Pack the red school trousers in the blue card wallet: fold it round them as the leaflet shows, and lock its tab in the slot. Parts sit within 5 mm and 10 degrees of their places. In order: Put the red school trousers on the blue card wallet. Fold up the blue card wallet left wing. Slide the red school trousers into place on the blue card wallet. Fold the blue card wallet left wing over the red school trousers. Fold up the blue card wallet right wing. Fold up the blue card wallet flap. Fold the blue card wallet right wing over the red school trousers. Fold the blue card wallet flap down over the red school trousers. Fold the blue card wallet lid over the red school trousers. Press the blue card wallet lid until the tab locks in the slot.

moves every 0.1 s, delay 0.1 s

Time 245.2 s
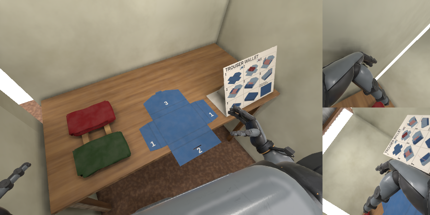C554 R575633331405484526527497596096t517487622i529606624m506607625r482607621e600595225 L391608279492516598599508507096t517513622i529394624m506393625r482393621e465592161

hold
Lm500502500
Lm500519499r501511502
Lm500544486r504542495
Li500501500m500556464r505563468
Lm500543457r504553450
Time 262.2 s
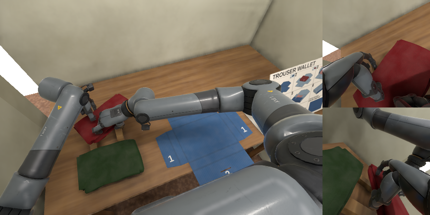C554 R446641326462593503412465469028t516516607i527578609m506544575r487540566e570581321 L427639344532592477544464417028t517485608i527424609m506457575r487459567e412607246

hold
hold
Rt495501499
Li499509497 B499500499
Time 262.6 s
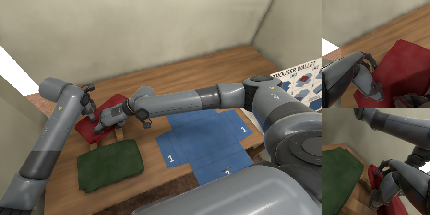C554 R447641326463593502412465468028t516516607i527578609m506544575r487540566e570579321 L428639343532592478544464418029t517485608i527422610m506457575r487459567e413608246

B494500496
B483500491
Rt495501499 L506499496500501500500 B470500484
Rt496501499 B459501478
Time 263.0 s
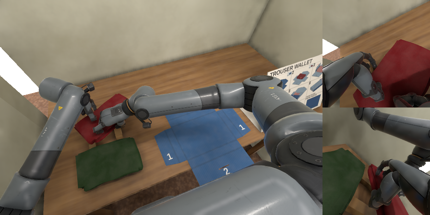C555 R447641325463593502412465468029t516516608i527578609m506544575r487540566e569579321 L428640343533592477544464418029t517485608i527422609m506457575r487459567e413607246

B449501472
R500496500 L507499496i499509497 B442502469
B437502468
B435502467
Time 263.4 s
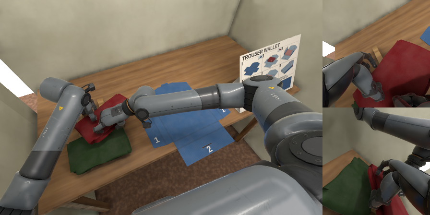C554 R447641326463593502412465467029t517515608i527578609m506544575r487540566e567579325 L428639343532592478545465418029t517485608i527423609m506457575r487459567e411608248

Rt495501500 B435502468
B437502468
B442502471
B451501476
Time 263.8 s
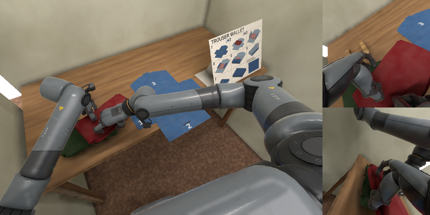C554 R447640326462593502412465467030t518515608i527578609m506544575r487540566e567579325 L428639344532592478545465418029t517485608i527423608m506457575r487459567e411608249

B461501482
R495499505t494503499 L501503500 B472501487
Rt494503498 Li499508498 B483501493
B497500496
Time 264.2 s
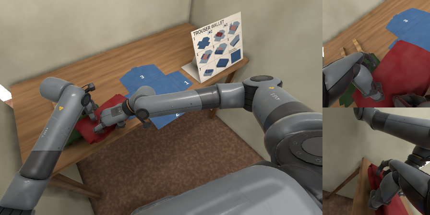C554 R447640327462593502412465467030t518514608i527578609m506544575r487540566e569579323 L428639344532592478545465418029t517485608i527423608m506457575r487459567e412608248

Li499508499 B511500488
B525500471
L504504502499502499500 B537499453
R499499507 L506503503i499509498 B547498439
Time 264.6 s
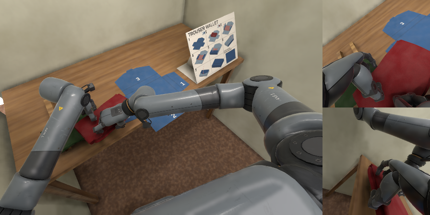C554 R447640327463593503412466467029t518515608i527578609m506544575r487540566e569579322 L428639344532592478545465418029t517485608i527422609m506457575r487459567e413608244

B554497430
R500498504 Li499510498 B557496428
B557496429
B553497436
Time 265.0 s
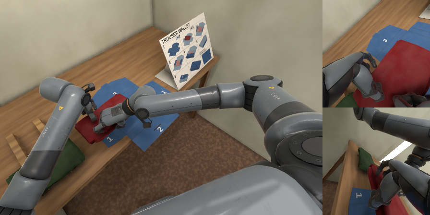C554 R447641326463593502412465468029t518515608i527578609m506544575r487540566e570579321 L428639343532592478544464418029t517485608i527422609m506457575r487459567e413608246

Rt493502499 B545498446
Li499510497 B534498458
R498495499 B522499472
hold
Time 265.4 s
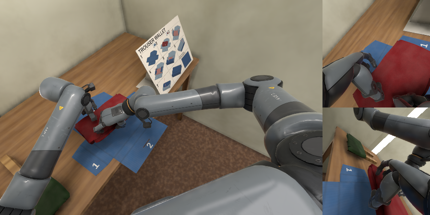C554 R447641326463593502412465468029t517515608i527578609m506544575r487540566e569579320 L428640343532592477544464418029t517485608i527422609m506457575r487459567e413607243

R497495498 L503499493
hold
Li499510497
hold
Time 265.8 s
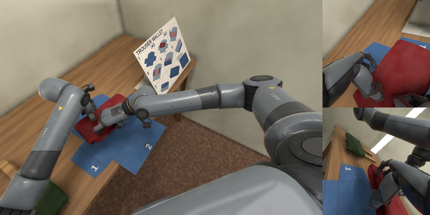C554 R447640327463593502412465467029t517515608i527578609m506544575r487540566e570579322 L428639344532592478545465418029t517485608i527422609m506457575r487459567e413608247

hold
hold
Ri500499500 Li499510498
hold
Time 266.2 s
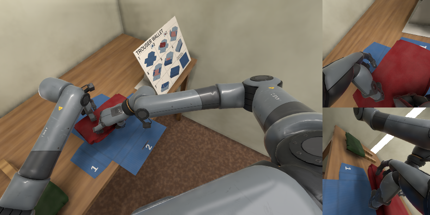C554 R447641326463593502412465467029t517515608i527578609m506544575r487540566e570579321 L427639343532592478545464418029t517485608i527423609m506457575r487459567e412608246

hold
Rt494502499
R499501504501498501500 L506504499499500499500
R502511507501494500500 L507514498500496499500
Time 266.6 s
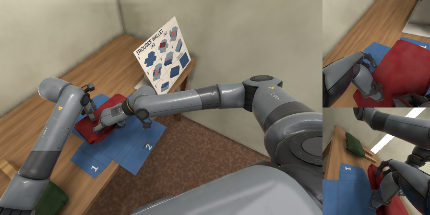C554 R447641326462593502412465467029t517515608i527577609m506544575r487540566e570579321 L428640343533592478545464418029t517485608i527423609m506457575r487459567e413608246

R506521510501490500500 L508525499500493500500
R506526511501489501500 L509531499500492500500
R505526509501490501500i500501500 L510531500500493499500
R504523508501492501500 L509528499500494499500
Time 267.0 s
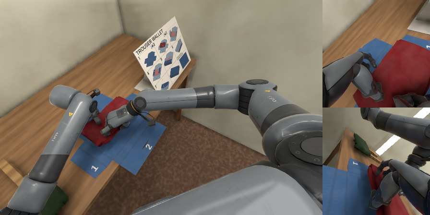C554 R450651329463593498416466457029t517515608i527577609m506544575r487540566e567582320 L429649344534592482554465424029t517485608i527423609m506457575r487459567e416610245

R502518506501494501500 L508523498500496500500i499509498
R500513504501496501500 L507517498500498500500
R498507503 L506512498
R497502503
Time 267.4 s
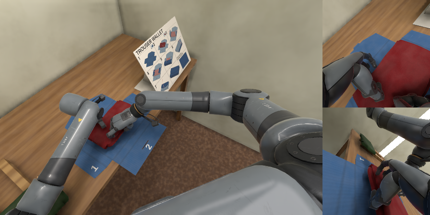C554 R452659331462593496420465452029t517515608i527578609m506544575r487540566e564588317 L430658344535592484559465427029t517485608i527423609m506457575r487459567e419612244

hold
hold
R497498501 L505502498
R498503499501498501500 L507507497500501499500
R500509498 L509513496
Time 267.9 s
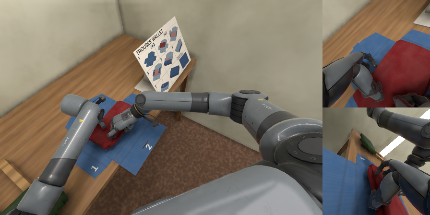C554 R452660331463593496420465452029t517515608i527578609m506544575r487540566e564589317 L430659344535592484559465428029t517485608i527423609m506457575r487459567e419612243

R500510499 L509514497499500499500
R499509500t495503500 L508512497i499509498
R497506501e493501501 L507509498
R496504500i500499500 L505508498
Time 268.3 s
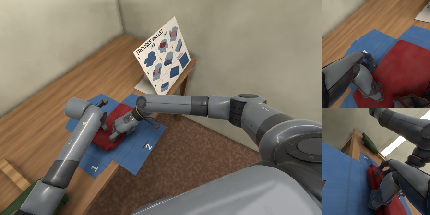C554 R454665330462593495420465451029t517515608i527578609m506544575r487540566e563592315 L431664343536592484560464429029t517485608i527423609m506457575r487459567e420613243

R494501499t495503499 L504506496
R494500497 L503504494
R493500495500498500500 L502502492i499509498
R492500493 L501502491
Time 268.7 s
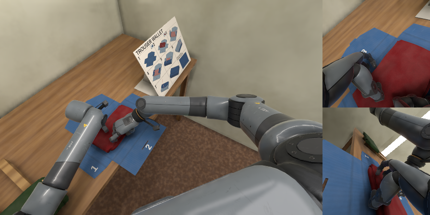C554 R453666329462593496420465451029t517515608i527577609m506544575r487540566e562592316 L431665342536592484560465429029t517485608i527423609m506457575r487459567e420613241

R491500493 L500502490500502499500
R491500492501499501500i500500501 L500502490
R491500492 L500502490
R492500492 L500502490
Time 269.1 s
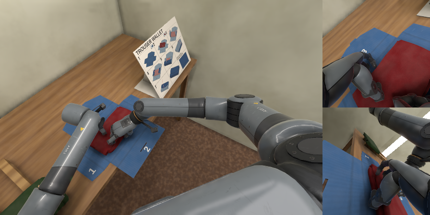C554 R451666326463593495420465450029t517515608i527577609m506544575r487540566e561592316 L429665340536592485560465428029t517485608i527422609m506457575r487459567e419614238

R492500493 L500502491
R494500493 L500502492
R498499493500499501500 L498502495
R503499493499499502500 L496501499
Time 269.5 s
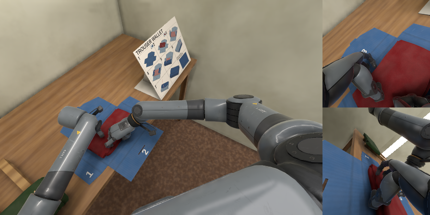C554 R449666323462593495420465450029t517515608i527577609m506544575r487540566e561592315 L427665337536592485560465428029t517485608i527423609m506457575r487459567e418614235

R507498494499499503500 L493500503
R510496493498499502500t498501499i500500499 L490497506i500503499
R511493493498499501500t502499500 L489493507i500496501
R510489494499500501500t504498500 L491489506i501493502
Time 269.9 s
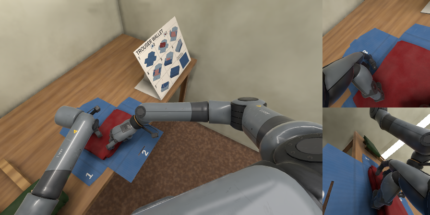C554 R452665320460591493422462451027t512517607i527577610m506544575r487540566e565593314 L424665337536592484559464428025t517485608i526431607m506457575r487459567e417613236

R508488496t504498501 L493488504i501493501
R505490496 L495490503
L497494501i500498500
R501499499
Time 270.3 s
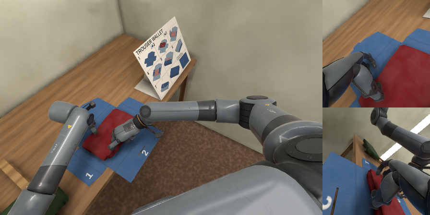C554 R455661318459591492422461451029t516516608i527577609m506544575r487540566e570591314 L421661339536592484559464428028t517485608i527423609m506457575r487459567e416612238

L500500500
hold
R498499501 L498499501
R489498505498506497500e491492509 L487497506500499502500
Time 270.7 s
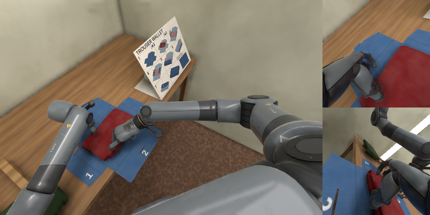C554 R455660318459591492422461451029t517515608i527578609m506544575r487540566e570591314 L420660340536592484559464428029t517485608i527423609m506457575r487459567e415612239

R478497509496513494500 L473496513500499504500
R472496513495517492500 L461499518501499506500
R471497513495517492500 L454503519501499507500
R476500510496514493500 L452505518501498509500
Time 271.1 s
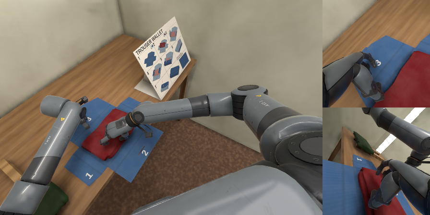C554 R446659322466594494411466469029t517515608i527578609m506544575r487540566e564586319 L408660345530594485562468428029t517485608i527423609m506457575r487459567e413609243

R484505506497510495500 L452506519501498510500e489484520
R493510503499506498500 L455507519502498510500
R498513501 L458508517502498509500
R501512500 L468510512501499507500
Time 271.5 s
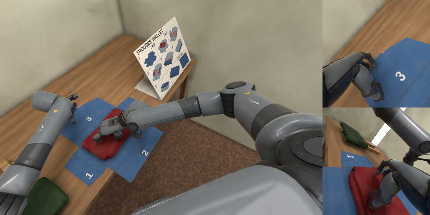C554 R441662325471596494406470482029t517515608i527578609m506544575r487540566e556585321 L388663353518597487567478430029t517485608i527423609m506457575r487459567e409602252

R502510499 L478512509501499505500
L489513505
R501508499 L497513502
Rt501497501 L500510501
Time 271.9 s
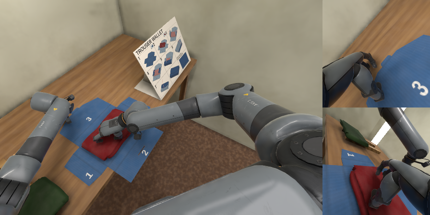C554 R440663325471596495406471482027t517517607i527578609m506544575r487540566e555586321 L379668357513598488569482430029t517485608i527423609m506457575r487459567e409599259

L499507501
hold
hold
Rt501496501
Li500498501
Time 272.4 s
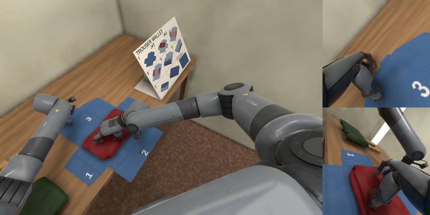C554 R440663325471596495406471481028t517516608i527578609m506544575r487540566e555586321 L379670357513598488569483430028t517485608i527424608m506457575r487459567e410599260

L500502500
Rt500496501 L503502500
L506501499
L509501498
Rt500495500 L508502498
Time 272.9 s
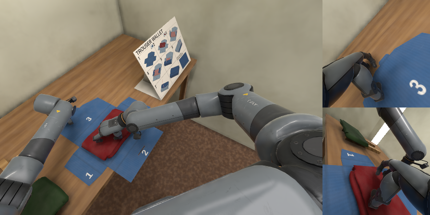C554 R440663325471596495406471481028t517516608i527578609m506544575r487540566e555586321 L381669356513599488569483430029t517485608i527422609m506457575r487459567e410600259

L505502498
L503502499
hold
Li500502500
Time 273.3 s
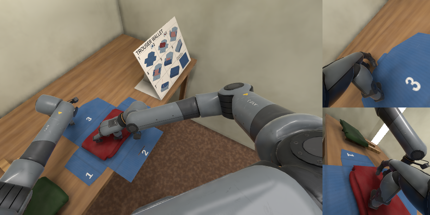C554 R440663325471596495406471482029t517515608i527578609m506544575r487540566e555586321 L382669356512599488570483430030t517485608i527420609m506457575r487459567e410601257

Li500503500
hold
Rt500495500 L502502500i500504500
L502497500
L502492500498501500500i500505500
L503485500
L504479499498501500500i499507499
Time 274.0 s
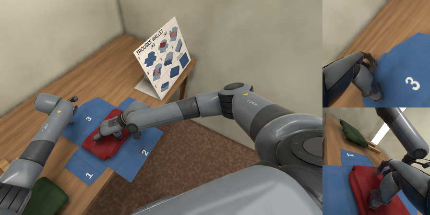C554 R440663325471596495406471482029t518515608i527578609m506544575r487540566e555586321 L383667355512598487570482430030t517485608i527419610m506457575r487459567e410601256

L507475498497501499500
L509473496496501499500i499508498
L513473495496501499500
L516474493496501499500i499509497
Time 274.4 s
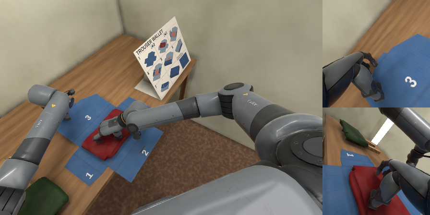C554 R440663325472596495406471482029t518515608i527578609m506544575r487540566e555586321 L385655354512598484569480431030t517485608i527419610m506457575r487459567e408600255

L518477491495501499500i499510497
L519481491495502499500e496499497
Rt499496499 L517485492495502499500i499508499
L513490494
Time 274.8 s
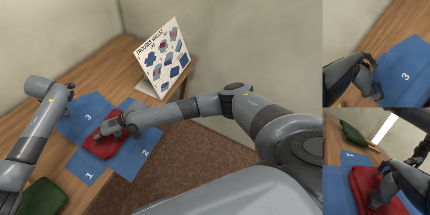C554 R440663325471596495406471482030t518515608i527578609m506544575r487540566e555586321 L391645351512597479569477431028t517485608i527425607m506457575r487459567e406600254

L506496498
Rt499496499 L498500502i500502501
L488507507500500500500i500500501
R503508499t499496499 L481512511501500500500i500499501
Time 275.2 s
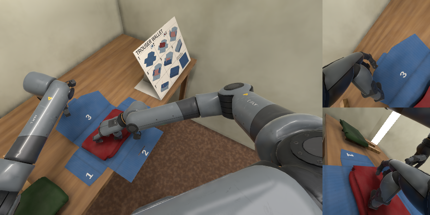C554 R440663325471596495406471482029t517515608i527578609m506544575r487540566e555586321 L392643350513597477568475431026t517485608i526428608m506457575r487459567e406599254

R502508499 L479517514503500500500i500498501
Rt499496499 L480520518504499500500i500498501
L488523522505499500500i500496500
L496523526506499501500
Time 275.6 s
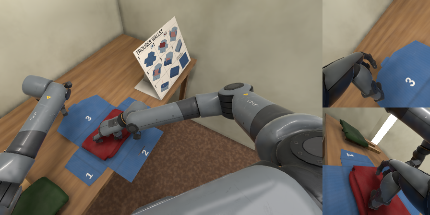C554 R440663325471596495406471482029t517515608i527578609m506544575r487540566e555586321 L384650357513597481569478431027t517485608i526426609m506457575r487459567e406597258

L500520523506500501500
Rt499497499 L501515517504500501500i500499500
L500508510
R503508499 L501503505
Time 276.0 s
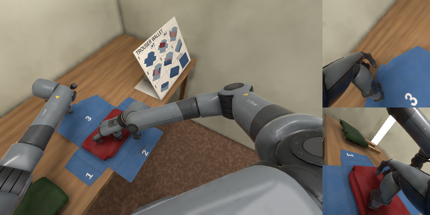C554 R440663325471596495406471482029t517515608i527578609m506544575r487540566e555586321 L384657365512598487569482430028t517485608i527423609m506457575r487459567e411595265

L500500502501500500500
L500501501
L499503501
L500512501
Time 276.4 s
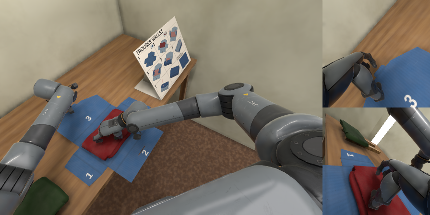C554 R440663325471596495406471482029t517515608i527578609m506544575r487540566e555586321 L384658365512599488569483430029t517485608i527423609m506457575r487459567e411595265

Rt500497500 L501522500
L504523498501500501500
L506519497504500504500
L505516497510500510500
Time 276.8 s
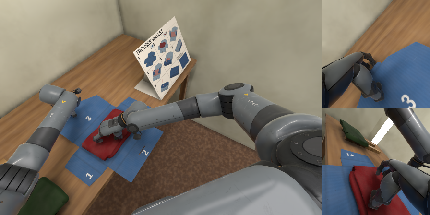C554 R440663325471596495406471482029t517515608i527578609m506544575r487540566e555586321 L385665365511599490569485430029t517485608i527423609m506456575r487459567e413596266

L503514497514500514500
L505509497513500512500
L507505497509500508500
Rt500496500 L508504496503500503500t500503501
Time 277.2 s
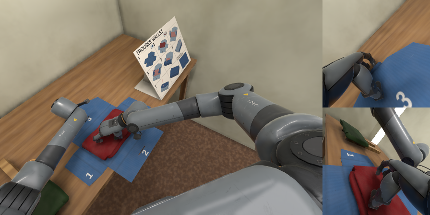C554 R440663325471596495406471482029t517515608i527578609m506544575r487540566e555586321 L387669364494600507570510429027t517482607i527421610m506456575r487459567e414604255

L509503496498500498500t500504501i500503499
L508503497494500494500
L507503498493501493500i500506498
L506499499t500500499i499508498
